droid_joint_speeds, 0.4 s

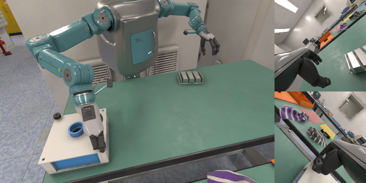R joints 38 83 -33 93 59 -56 43, 505 -565 106, 0 0 -100, 89 -46 0, 17, tips 16 24 125, 15 68 125, 7 45 69. L joints 53 79 -61 139 26 -46 59, 461 239 132, 32 -11 -94, -88 33 -34, 61, tips 15 -9 125, 21 -85 125, 4 -85 125. Torso joints 263. Base. Camera 819 -666 503, -62 53 -57, 69 72 -8

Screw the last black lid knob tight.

[0.00, 0.00, 0.00, 0.00, 0.00, 0.00, 0.00, 0.94, -0.043, 0.025, 0.001, 0.043, -0.023, 0.001, 0.000, 0.000, 0.000, 0.00, 0.00, 0.00, 0.00, 0.00, 0.00, 0.00, 0.36, 0.000, 0.000, 0.000, 0.000, 0.000, 0.000, 0.000, 0.000, 0.000, 0.000, 0.000, 0.000, 0.000]
